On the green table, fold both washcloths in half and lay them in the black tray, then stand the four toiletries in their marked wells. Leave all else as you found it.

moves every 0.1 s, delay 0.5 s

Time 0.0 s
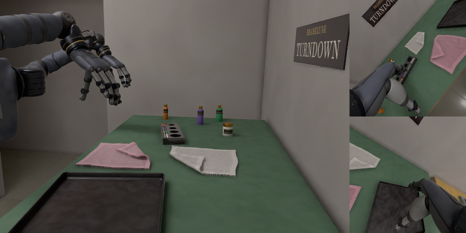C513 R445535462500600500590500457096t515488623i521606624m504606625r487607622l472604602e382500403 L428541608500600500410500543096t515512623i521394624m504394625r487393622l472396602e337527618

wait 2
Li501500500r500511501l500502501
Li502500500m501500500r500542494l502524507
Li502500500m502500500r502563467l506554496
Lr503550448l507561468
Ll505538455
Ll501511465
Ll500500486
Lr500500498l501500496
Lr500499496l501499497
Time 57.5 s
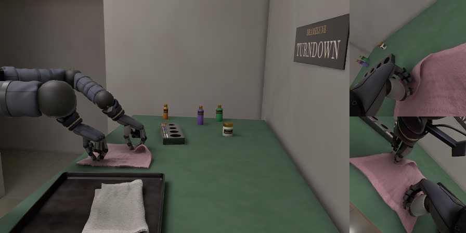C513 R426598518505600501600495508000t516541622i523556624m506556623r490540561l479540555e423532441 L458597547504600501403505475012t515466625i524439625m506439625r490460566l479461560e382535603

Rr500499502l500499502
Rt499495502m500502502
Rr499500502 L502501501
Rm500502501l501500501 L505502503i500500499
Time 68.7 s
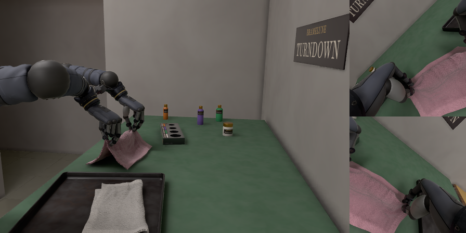C513 R444577507504600500596496472001t514530624i521546624m507545625r490543556l478542551e422518434 L457577554505600499404505528000t516469624i522454624m504456624r490457556l478458550e371528614

hold
hold
hold
hold
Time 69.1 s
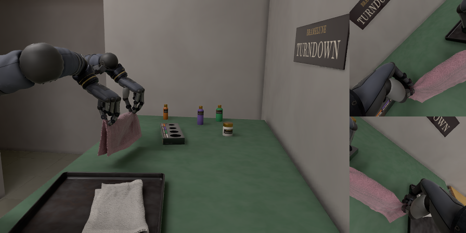C513 R443561506504600499596496473001t514530624i521546624m507545625r490543556l478542551e419508432 L457560555505600499404505528000t516469624i522454624m504456624r490457556l478458550e370521614

hold
hold
hold
B497500494
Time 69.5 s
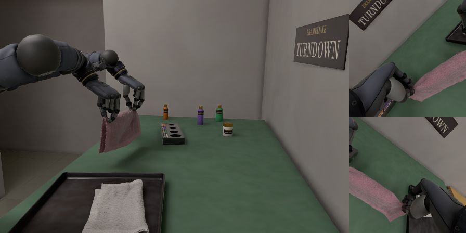C513 R443559506504600499596496473001t514530624i521546624m507545625r490543556l478542551e418506432 L458559555504600499404505528000t516469624i522454624m504456624r490457556l478458550e370520614

B491500482
R499499499 B483501465
R498498497500501499500 L498498497 B475501451
B469502440
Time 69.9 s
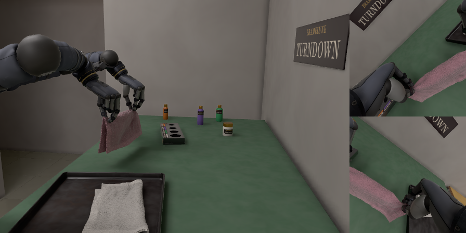C513 R443559506504600499596496473001t514530624i521546624m507545625r490543556l478542551e418506432 L458559555504600499404505528000t516469624i522454624m504456624r490457556l478458550e370520614

R498499498 B466502434
L499499500500501500500 B465502431
L500500500 B466502434
B469502439
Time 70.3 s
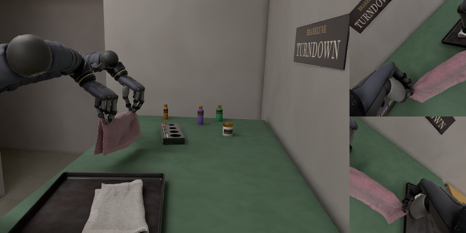C513 R441559499504600499594496468001t514530624i521546624m507545625r490543556l478542551e411506426 L458559547504600498406505533000t516469624i522454624m504456624r490457556l478458550e373520610

B474501449
B480501463
B488500478
R502501502 L502501503
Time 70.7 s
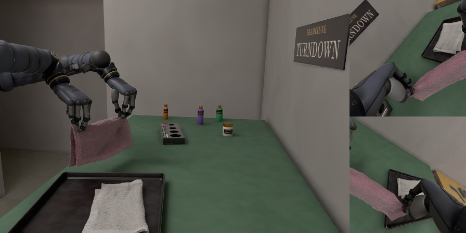C513 R425559472504600498586495449001t513530624i521546624m507546625r490543556l478542551e383506407 L451559516504600498414505551000t517469624i522454624m504456624r490457556l478458550e381520594

R502501502 L502501503
hold
hold
hold
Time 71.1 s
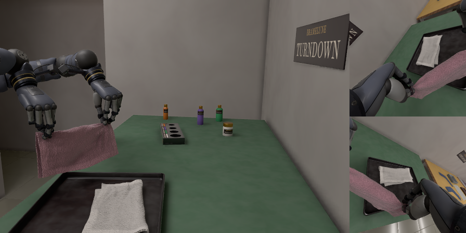C513 R409559453504600498577495436001t513530624i521545624m507546625r490543556l478542551e357506396 L441559492504600497423505564000t517469624i522454624m504456624r490457556l478458550e385520581

hold
hold
hold
hold
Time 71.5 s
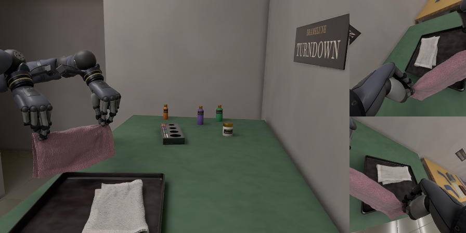C513 R408559452504600497576495435001t513530624i521545624m507546625r490543556l478542551e355506395 L441559492503600497424504565000t517469624i522454624m504456624r490457556l478458550e385520581

hold
hold
hold
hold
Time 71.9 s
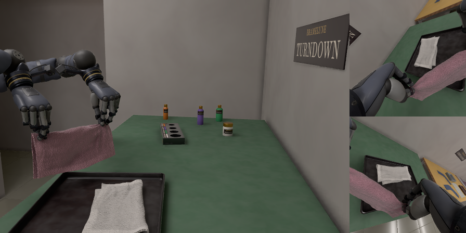C513 R408559452504600497576495435001t513530624i521545624m507546625r490543556l478542551e355506395 L441559492503600497424505565000t517469624i522454624m504456624r490457556l478458550e385520580

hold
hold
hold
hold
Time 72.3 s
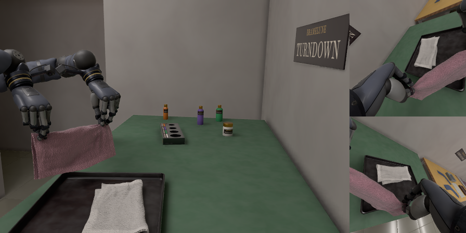C513 R408559452504600497576495435001t513530624i521545624m507546625r490543556l478542551e355506395 L441559491503600497424505565000t517469624i522454624m504456624r490457556l478458550e385520580

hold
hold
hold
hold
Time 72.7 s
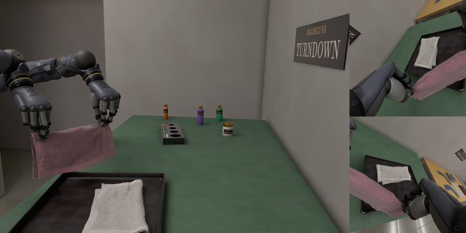C513 R408559452504600497576495435001t513530624i521545624m507546625r490543556l478542551e355506395 L441559491503600497424505565000t517469624i522454624m504456624r490457556l478458550e385520580

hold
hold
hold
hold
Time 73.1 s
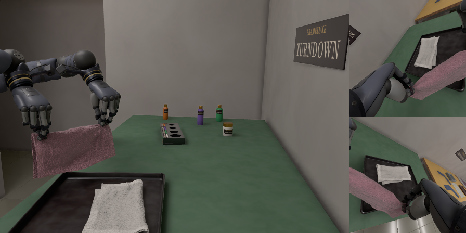C513 R408559452504600497576495435001t513530624i521545624m507546625r490543556l478542551e355506395 L441559491503600497424505565000t517469624i522454624m504456624r490457556l478458550e385520580

R498500494500498500500 L495500497500497500500
R496500486500494501500 L488500492500494500500
R492499473500489501500 L477499483501490500500
R489499462501485501500 L468499476501485501500
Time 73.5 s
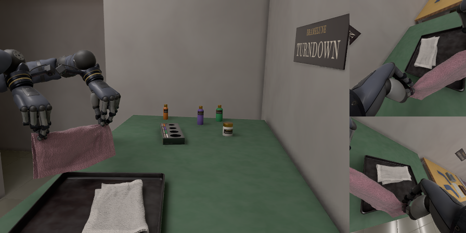C513 R408559452504600497576495435001t513530624i521545624m507546625r490543556l478542551e355506395 L441559491503600497424505565000t517469624i522454624m504456624r490457556l478458550e385520580

R488500455501483501500 L461499471501482501500
R488500453501482501500 L458499468501482501500
R488500454501481501500 L458500468501481501500e509482460
R488500456501481501500 L458500468501481501500e507480453
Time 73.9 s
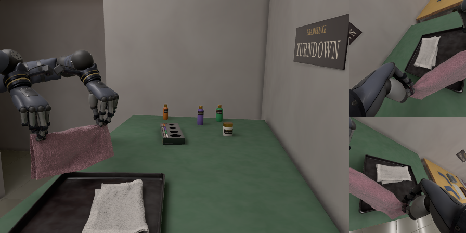C513 R407559450503600497579496438001t513530624i521545624m507546625r490543556l478542551e353506392 L439559490503600497421505562000t517469624i522454624m504456624r490457556l478458550e385520580

R489500458500482501500 L458500466500481502500e505483448
R490500460500483501500 L459501466500482502500e503487446
R493505466500484501500 L466505470500485501500
R498511473500487501500 L476511476500487501500
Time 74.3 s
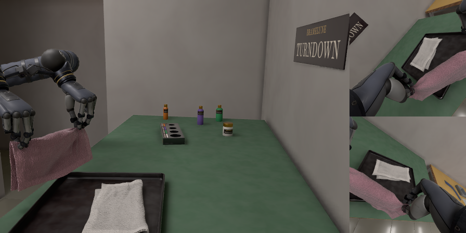C513 R402559432502600499591497459001t514530624i521546624m507546625r490543556l478542551e337510372 L423559478503600499409503541000t516469624i522454624m504456624r490457556l478458550e388515570

R507518484500492501500 L493519485500492502500
R516523492500496501500 L509523493500496502500
R524524498 L523523499
R529520500 L529520500
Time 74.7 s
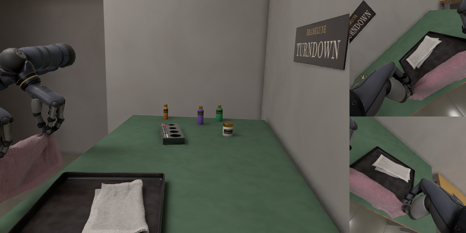C513 R398559413501600500599499485001t514530624i521546624m507546625r490543556l478542551e317517358 L405559464501600500401501515000t516469624i522454624m504456624r490457556l478458550e391508549

R532516500 L532516500e503510504
R533513499499500500500 L533514500e502508503
R534513499e527500513 L534513500500500501500e502509502
R533515500500500501500 L534515500
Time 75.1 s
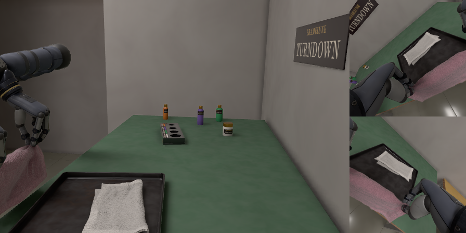C513 R400566405499600501600501499001t515530624i521546624m507546625r490543556l478542551e312522355 L401566456499600500400499501000t515469624i522454624m504456624r490457556l478458550e391510536

R533516500 L533516500
R532518499 L531518500
R531518499 L530519499500500500500
R530519499 L530519499
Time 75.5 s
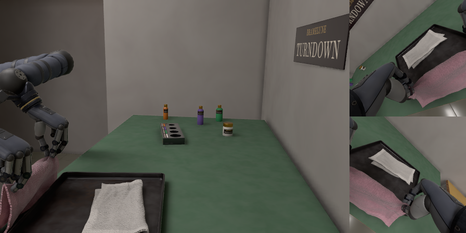C513 R413574405499600500600501499001t515530624i521546624m507546625r490543556l478542551e323524359 L414574456499600500400499501000t515469624i522454624m504456624r490457556l478458550e393515537

R528520499500500500500 L529519500499500501500e501513493
R526519500 L526520500e500510494
R522516500 L522516500e500511494
R517513499 L517513500e500509493
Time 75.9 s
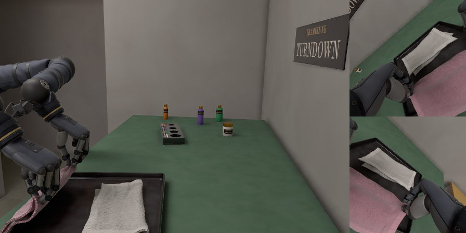C513 R428581405497600500600503499001t515530624i521546624m507546625r490543556l478542551e334526366 L428581456497600501400497501000t515469624i522454624m504456624r490457556l478458550e394521537

R511509499 L511508499e500508494
R506505500 L506505499e500505496
L503502500
R501500500
